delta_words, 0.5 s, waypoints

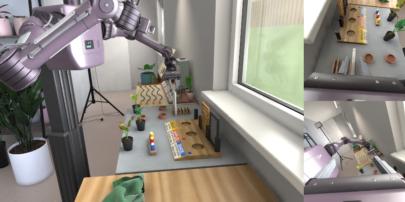R -53 -40 854, 7 7 99, 92 38 -10, 110. L 128 341 1366, 4 74 -67, -100 1 -5, 27. Base. Camera 522, -2 30 95, 100 5 0

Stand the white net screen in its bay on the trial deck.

R right 0 tipaway 0 L right 3 down 40 near 10 tipaway 0 B500500500
